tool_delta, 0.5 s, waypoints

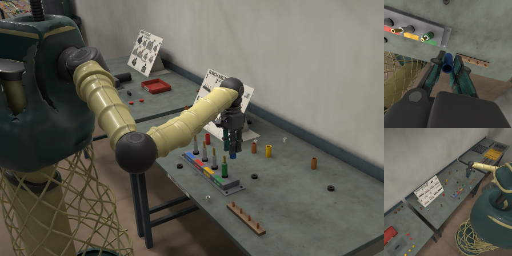R 114 742 1382, 0 100 0, 49 -1 -87, 22. Base. Camera 957, -2 43 90, 100 5 0

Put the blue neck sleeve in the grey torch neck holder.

R509313498501500500491 B500500500
